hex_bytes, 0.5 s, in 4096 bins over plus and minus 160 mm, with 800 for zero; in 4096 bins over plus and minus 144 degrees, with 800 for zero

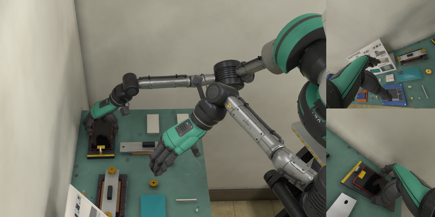R -208 1144 1152, -1 100 0, -100 -1 -6, 75, tips 15 2 124, 24 92 125, 6 92 125, -10 40 66, -21 39 60. L 36 870 775, 0 100 0, 94 0 34, 96, tips 15 12 123, 21 -106 124, 4 -106 125, -13 -107 122, -28 -104 102. Base. Camera 1183, 0 67 74, 100 -1 0

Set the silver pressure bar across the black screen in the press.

8EB5A65CA803804643A858028CE80180071780180071C801800800800800800800800800800800800800000800800800800800800800800800800800800800800800800800800
